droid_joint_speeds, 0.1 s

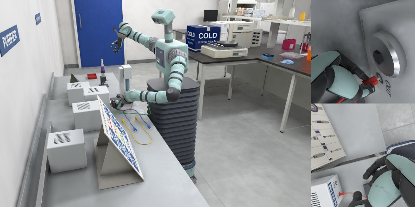R joints 89 79 -49 131 -122 113 10, 419 -192 1214, 81 33 -48, -38 -33 -86, 16, tips 14 19 91, 14 60 92, 5 36 62. L joints 27 53 -45 106 -129 35 -24, 492 134 900, 57 -82 0, -7 -5 100, 1, tips 13 -30 104, 13 -49 105, 5 -37 54. Torso joints 296. Base. Camera 712 1757 1582, -29 -87 -39, -95 32 1

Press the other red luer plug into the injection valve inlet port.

[0.00, -0.01, -0.01, -0.01, -0.01, 0.00, -0.01, 0.80, 0.000, 0.000, 0.000, 0.000, 0.000, 0.000, 0.000, 0.000, 0.000, 0.07, -0.02, -0.02, -0.10, 0.11, -0.01, -0.08, 1.00, 0.008, -0.030, -0.026, 0.010, 0.025, -0.030, 0.000, 0.000, 0.000, 0.000, 0.000, 0.000, 0.00]
